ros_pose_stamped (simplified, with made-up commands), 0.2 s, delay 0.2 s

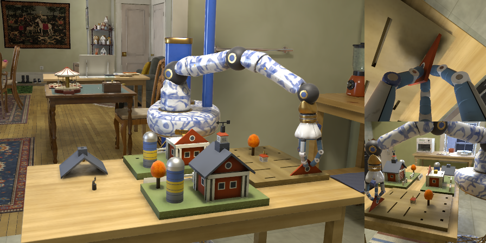R 474 509 46, 5 6 -100, 93 36 7, 13, tips 0 -11 147, 14 8 148, -14 8 148. Base. Camera 1902 88 488, -98 -3 -21, -3 100 2
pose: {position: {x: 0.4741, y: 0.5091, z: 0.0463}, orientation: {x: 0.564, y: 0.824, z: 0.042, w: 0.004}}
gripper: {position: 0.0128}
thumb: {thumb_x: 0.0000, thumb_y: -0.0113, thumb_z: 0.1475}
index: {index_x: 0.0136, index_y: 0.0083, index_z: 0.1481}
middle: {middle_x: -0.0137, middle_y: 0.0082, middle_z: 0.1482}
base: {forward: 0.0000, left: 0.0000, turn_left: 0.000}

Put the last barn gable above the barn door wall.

gripper: {position: 0.0000}
thumb: {thumb_x: 0.0000, thumb_y: 0.0002, thumb_z: 0.1430}
index: {index_x: -0.0021, index_y: -0.0033, index_z: 0.1425}
middle: {middle_x: 0.0024, middle_y: -0.0028, middle_z: 0.1425}
